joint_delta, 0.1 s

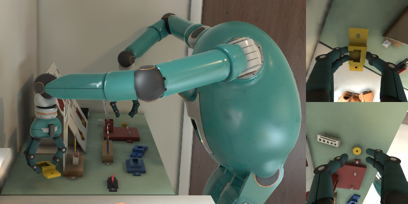R joints 68 99 -76 125 84 -62 -147, 346 -379 60, -1 0 -100, -97 -23 1, 42, tips 0 -30 146, 12 29 146, -12 29 147. L joints 84 49 -66 62 -98 83 -119, 613 261 65, 1 0 -100, -86 -51 -1, 34, tips 0 26 145, 12 -25 146, -12 -25 146. Torso joints 448. Base. Camera 482 1584 566, -13 -97 -22, -99 12 5

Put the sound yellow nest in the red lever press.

R500500500500500500500499t500500500i500500500m500500500 L475569518601507511736485t500481494i500515495m500514496 B500500500
